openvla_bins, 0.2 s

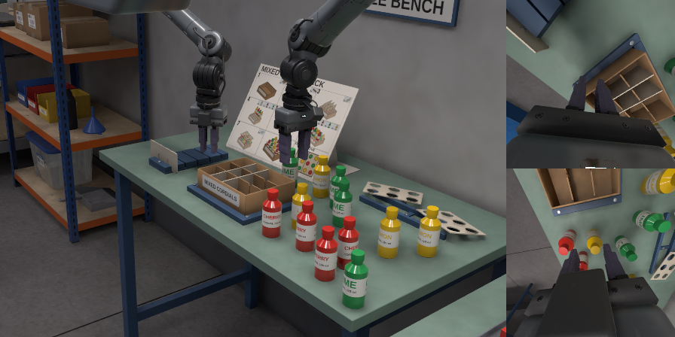R 98 -30 1496, -3 93 38, 79 -21 57, 47. L -124 -58 1748, -2 93 38, 97 11 -22, 21. Base. Camera 704, 3 -93 -37

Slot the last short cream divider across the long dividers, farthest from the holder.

128 128 128 128 128 128 127 109 122 142 129 101 117 56 128 128 128
